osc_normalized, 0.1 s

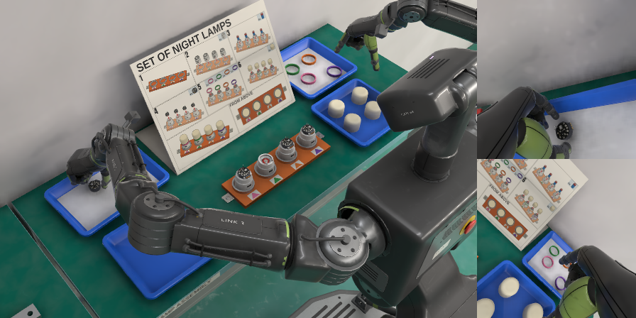R 433 -308 171, -1 0 -100, 98 18 -1, 72, tips 15 -12 123, 15 106 124, 6 43 74, -10 40 66, -21 39 60. L 641 388 32, 1 0 -100, -88 -47 -1, 24, tips 15 -19 124, 15 -74 125, 6 -43 74, -10 -40 67, -22 -39 60. Base. Camera -256 712 1106, 50 -44 -75, -66 -75 0

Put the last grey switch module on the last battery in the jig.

[0.000, 0.000, 0.000, 0.000, 0.000, 0.000, -0.49, 0.000, 0.000, 0.000, 0.000, 0.000, 0.000, 0.000, 0.000, 0.000, 0.000, 0.000, 0.000, 0.000, 0.000, 0.000, 0.000, 0.001, -0.020, 0.000, 0.000, 0.000, 0.51, 0.000, -0.008, 0.000, 0.001, 0.009, 0.000, 0.000, 0.000, 0.000, 0.000, 0.000, 0.000, 0.000, 0.000, 0.000, 0.000, 0.000, 0.000]
